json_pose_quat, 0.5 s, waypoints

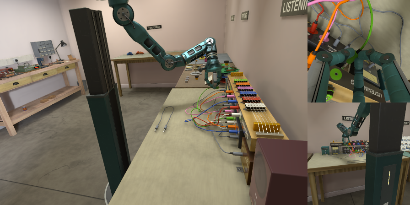R 553 41 159, 8 -1 -100, 0 100 -1, 6, tips 0 -18 152, 7 4 149, -8 4 150. Base. Camera 345 -1006 505, -14 91 -38, 99 11 -10
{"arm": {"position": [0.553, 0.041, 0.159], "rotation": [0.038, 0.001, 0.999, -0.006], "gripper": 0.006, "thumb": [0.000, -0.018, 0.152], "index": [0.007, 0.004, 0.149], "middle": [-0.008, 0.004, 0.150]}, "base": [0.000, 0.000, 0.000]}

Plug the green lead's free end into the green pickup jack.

{"arm": {"position": [0.589, 0.035, 0.156], "rotation": [0.029, -0.004, 1.000, -0.005], "gripper": 0.000, "thumb": [0.000, -0.001, 0.144], "index": [-0.004, -0.005, 0.141], "middle": [0.004, -0.005, 0.142]}}
